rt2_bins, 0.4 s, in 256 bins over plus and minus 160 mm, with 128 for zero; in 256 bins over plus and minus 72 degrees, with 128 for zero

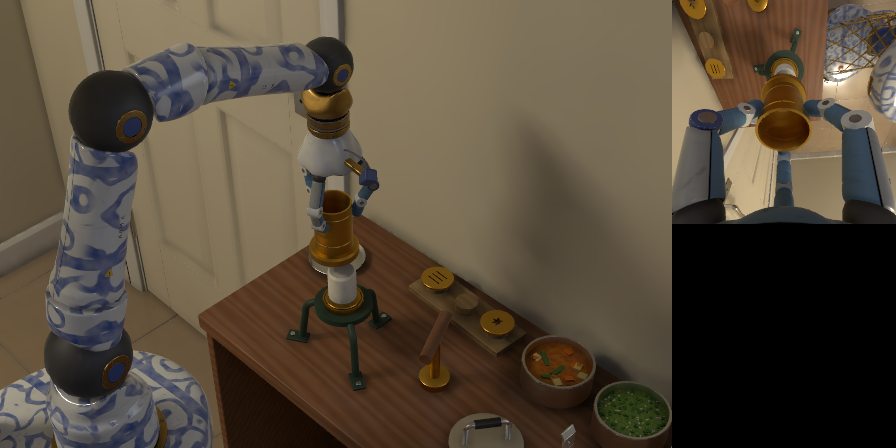R 478 -55 1072, 0 0 -100, -74 68 0, 51, tips 0 -34 146, 29 17 146, -29 17 146. Base. Camera -466 -923 2117, 57 52 -64, 65 -76 -3

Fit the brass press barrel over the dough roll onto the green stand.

0 124 116 120 128 128 140 190 128 128 128 128 128 128 128 128 128 128 128 128
